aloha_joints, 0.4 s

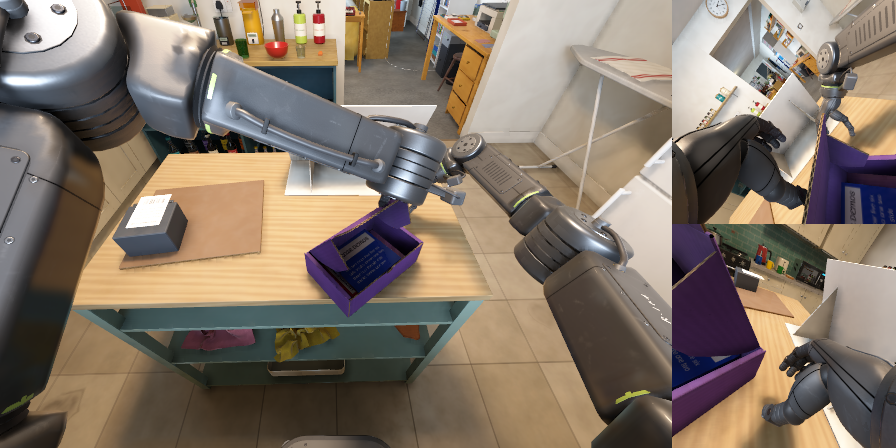R joints 73 25 -68 35 115 -72 -55, 648 -168 939, -21 26 -94, 52 85 12, 48, tips 13 9 104, 18 69 105, 3 70 105, -11 70 102, -23 72 92. L joints 121 3 -112 104 59 -74 99, 520 -90 1108, 32 8 -94, -94 18 -30, 65, tips 13 -1 104, 18 -79 105, 3 -78 105, -11 -79 102, -23 -80 90. Torso joints 744. Base. Head 0 47. Camera 135 -1 1414, 68 0 -73, 0 -100 0
[2.115, 0.046, -1.948, 1.810, 1.036, -1.284, 1.725, 0.81, 0.013, -0.001, 0.104, 0.018, -0.079, 0.105, 0.003, -0.078, 0.105, -0.011, -0.079, 0.102, -0.023, -0.080, 0.090, 1.267, 0.431, -1.185, 0.612, 2.010, -1.263, -0.957, 0.59, 0.013, 0.009, 0.104, 0.018, 0.069, 0.105, 0.003, 0.070, 0.105, -0.011, 0.070, 0.102, -0.023, 0.072, 0.092, 0.744, 0.000, 0.000, 0.000, 0.001, 0.819]

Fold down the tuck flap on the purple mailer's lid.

[2.115, 0.045, -1.949, 1.810, 1.035, -1.284, 1.727, 0.84, 0.013, 0.002, 0.104, 0.018, -0.080, 0.105, 0.004, -0.078, 0.105, -0.010, -0.079, 0.102, -0.023, -0.080, 0.090, 1.269, 0.394, -1.289, 0.690, 1.971, -1.197, -0.993, 0.59, 0.013, 0.009, 0.104, 0.018, 0.069, 0.105, 0.004, 0.070, 0.105, -0.011, 0.070, 0.102, -0.023, 0.071, 0.092, 0.744, 0.000, 0.000, 0.000, 0.000, 0.819]
